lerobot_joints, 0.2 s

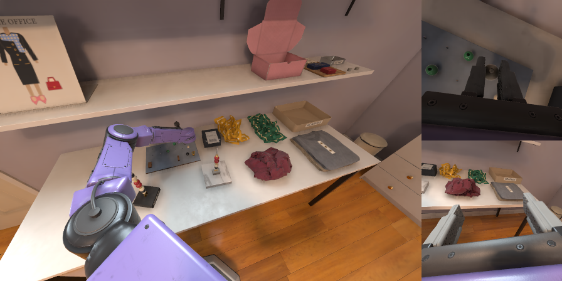R joints 3 10 -103 127 46 140 -119, 317 -459 1159, 84 53 -12, 53 -76 38, 94. L joints 82 62 64 74 23 70 88, 572 594 880, 29 65 -71, 91 -40 0, 23. Torso joints 825. Head 34 45. Camera 118 46 1544, 59 40 -71, 56 -83 0
{"right_j1.pos": 2.7, "right_j2.pos": 10.0, "right_j3.pos": -102.7, "right_j4.pos": 126.5, "right_j5.pos": 45.7, "right_j6.pos": 139.9, "right_j7.pos": -119.2, "right_grip.pos": 100, "left_j1.pos": 82.2, "left_j2.pos": 61.6, "left_j3.pos": 63.9, "left_j4.pos": 74.3, "left_j5.pos": 23.0, "left_j6.pos": 69.9, "left_j7.pos": 88.5, "left_grip.pos": 24, "t1.pos": 825.1, "pan.pos": 34.0, "tilt.pos": 45.0}

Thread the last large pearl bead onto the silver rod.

{"right_j1.pos": 2.7, "right_j2.pos": 10.0, "right_j3.pos": -102.7, "right_j4.pos": 126.5, "right_j5.pos": 45.7, "right_j6.pos": 139.9, "right_j7.pos": -119.2, "right_grip.pos": 100, "left_j1.pos": 89.5, "left_j2.pos": 69.0, "left_j3.pos": 61.2, "left_j4.pos": 93.0, "left_j5.pos": 15.3, "left_j6.pos": 81.6, "left_j7.pos": 87.7, "left_grip.pos": 0, "t1.pos": 825.1, "pan.pos": 33.9, "tilt.pos": 45.0}
